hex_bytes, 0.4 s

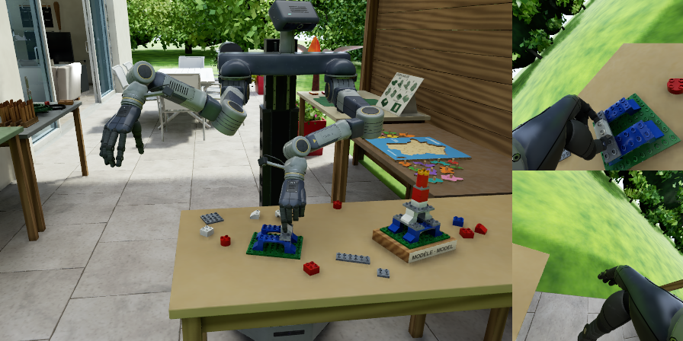R -349 335 1062, 0 100 0, -29 0 -96, 96, tips 15 -12 123, 21 106 124, 4 106 125, -13 107 122, -28 104 102. L 91 557 1082, 0 100 0, 17 0 98, 15, tips 15 -26 124, 15 -67 125, 7 -45 62, -10 -43 56, -22 -42 51. Base. Camera 632, 0 33 94, 100 0 0

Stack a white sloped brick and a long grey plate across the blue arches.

8008008008008008000008008008008008008008008008008008008008008008007F48027D6800800800CA77F58F48357EB705840800800800800800800800800800800800800
